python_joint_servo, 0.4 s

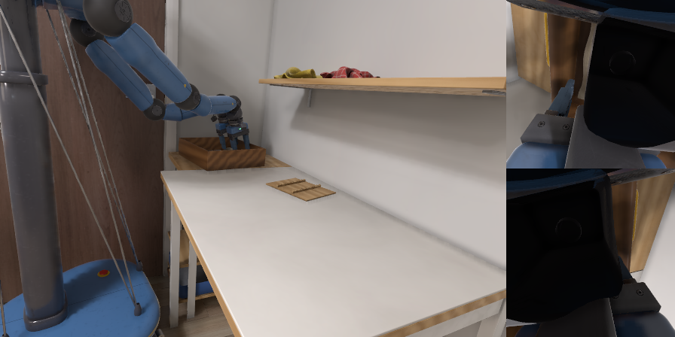R joints -28 51 42 -8 -77 -62, 698 73 62, 29 0 -96, 96 1 29, 60. L joints -3 35 71 -1 -89 -87, 699 187 63, 29 0 -96, -96 0 -29, 60. Torso joints 586. Base. Camera -70 -1105 336, 57 79 -25, 82 -56 8
right.servo_j([-0.482, 0.886, 0.728, -0.143, -1.352, -1.084])
right.gripper.move(0.060)
left.servo_j([-0.051, 0.616, 1.234, -0.015, -1.555, -1.519])
left.gripper.move(0.060)
torso.move(0.586)
base.move(0.000, 0.000, 0.000)

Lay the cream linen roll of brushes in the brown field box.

right.servo_j([-0.485, 0.864, 0.816, -0.142, -1.419, -1.091])
left.servo_j([-0.052, 0.612, 1.286, -0.016, -1.605, -1.519])
